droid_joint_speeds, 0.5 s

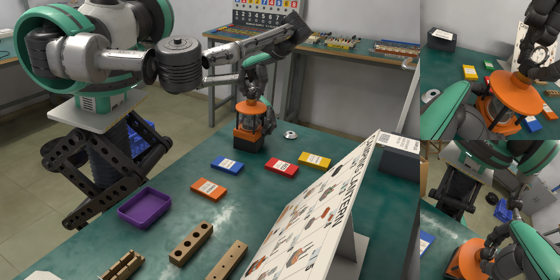R joints 95 -1 -81 56 120 -104 -98, 443 88 184, -1 0 -100, -94 34 0, 23, tips 15 28 124, 23 66 125, 5 66 125, -10 42 56, -22 41 52. L joints 7 26 -3 109 80 -66 11, 446 103 60, -23 -82 -53, -96 27 0, 71, tips 15 -5 125, 23 -90 127, 6 -90 125, -10 -43 56, -22 -42 51. Torso joints 237. Base. Camera 615 -797 561, -28 81 -52, 95 32 -1

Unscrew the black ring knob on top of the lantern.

[-0.05, 0.22, 0.05, 0.31, -0.02, 0.29, 0.44, 0.71, 0.000, -0.008, 0.001, 0.000, 0.004, 0.000, -0.001, 0.008, 0.001, 0.000, 0.000, 0.003, 0.000, 0.000, 0.000, 0.00, 0.00, 0.00, 0.00, -0.01, 0.00, 0.01, 0.42, 0.000, 0.000, 0.000, 0.000, 0.000, 0.000, 0.000, 0.000, 0.000, 0.000, 0.000, 0.000, 0.000, 0.000, 0.000, 0.000, 0.000, 0.000, 0.000]
